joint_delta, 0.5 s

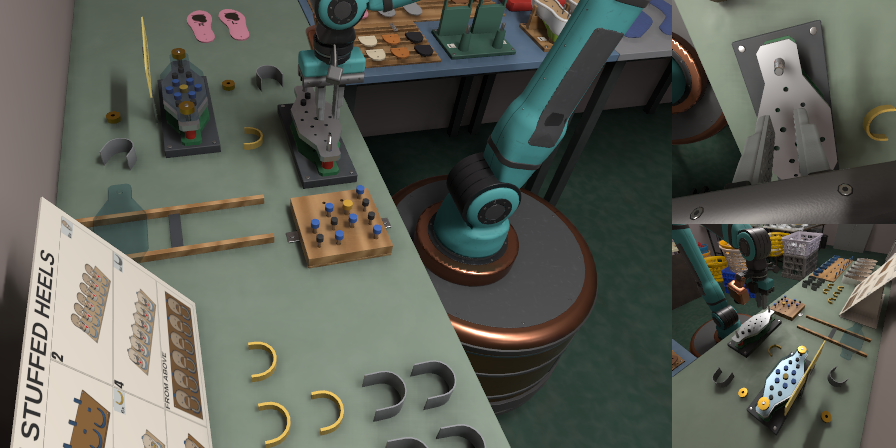R joints 0 -20 125 -1 74 87, 444 -1 886, 0 -1 -100, 100 6 0, 19. Camera 650 865 1512, -19 -67 -72, -98 20 7

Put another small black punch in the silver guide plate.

R298492507505502699500
